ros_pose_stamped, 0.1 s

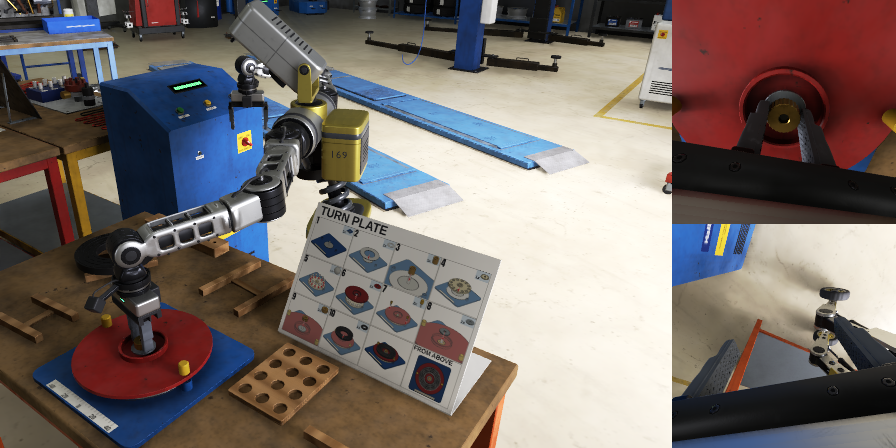R 341 -322 182, 1 0 -100, -97 -26 0, 104. L 198 731 68, 0 0 -100, 83 -56 0, 32. Base. Camera -359 1551 793, 18 -87 -45, -98 -21 1
right_pose: {position: {x: 0.3406, y: -0.3216, z: 0.1821}, orientation: {x: -0.794, y: 0.608, z: -0.003, w: 0.000}}
right_gripper: {position: 0.1044}
left_pose: {position: {x: 0.1981, y: 0.7306, z: 0.0679}, orientation: {x: -0.882, y: -0.472, z: 0.000, w: 0.000}}
left_gripper: {position: 0.0323}
base: {forward: 0.0000, left: 0.0000, turn_left: 0.000}

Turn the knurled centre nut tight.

right_pose: {position: {x: 0.3408, y: -0.3218, z: 0.1820}, orientation: {x: -0.794, y: 0.608, z: -0.003, w: 0.000}}
left_pose: {position: {x: 0.1985, y: 0.7299, z: 0.0679}, orientation: {x: -0.844, y: -0.536, z: 0.000, w: 0.000}}
left_gripper: {position: 0.0433}
